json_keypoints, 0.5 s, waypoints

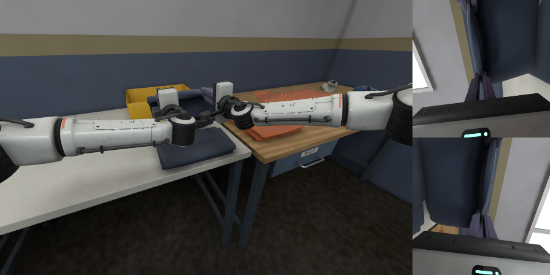R 775 -97 206, 96 29 0, 0 0 100, 9. L 717 69 206, 96 29 0, 0 0 -100, 9. Base. Head -9 32. Camera 159 -13 375, 84 -13 -52, -15 -99 0
{"right": {"points": [659.9, -132.1, 206.0, 774.8, -97.3, 191.8, 774.7, -97.3, 220.8]}, "left": {"points": [602.1, 34.7, 206.0, 717.1, 69.0, 191.1, 717.1, 69.1, 220.4]}, "base": [0.0, 0.0, 0.000], "head": [-0.149, 0.551]}

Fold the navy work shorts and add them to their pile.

{"right": {"points": [640.5, -137.9, 189.4, 755.5, -103.6, 177.5, 755.4, -103.6, 202.5]}, "left": {"points": [581.7, 30.9, 188.8, 697.0, 64.5, 176.7, 696.8, 64.6, 202.1]}, "base": [-0.1, 0.0, 0.000], "head": [-0.150, 0.552]}
